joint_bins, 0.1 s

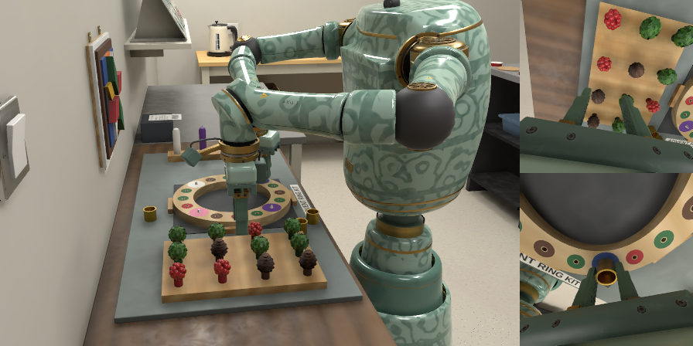R joints 91 24 -105 113 -129 103 4, 364 -99 61, -12 -16 -98, 81 -59 0, 29. L joints 92 64 -88 105 120 -105 72, 471 345 144, 0 0 -100, -4 -100 0, 48. Torso joints 308. Base. Camera 564 1165 557, -14 -92 -36, -99 15 0

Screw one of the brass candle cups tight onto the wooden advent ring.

120 134 138 128 127 130 164 43 128 128 128 128 128 128 128 112 128 128 128 128
